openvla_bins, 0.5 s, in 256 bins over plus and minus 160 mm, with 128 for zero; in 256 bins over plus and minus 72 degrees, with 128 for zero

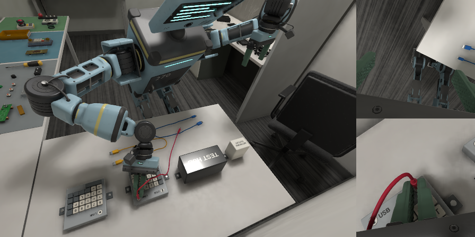R -133 249 549, -10 99 1, -99 -10 1, 7. L 330 -257 715, -8 69 72, -81 38 -44, 110. Base. Camera 628, 8 -68 -73

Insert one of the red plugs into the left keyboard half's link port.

128 127 129 128 127 128 0 128 128 128 128 128 128 255 128 128 128
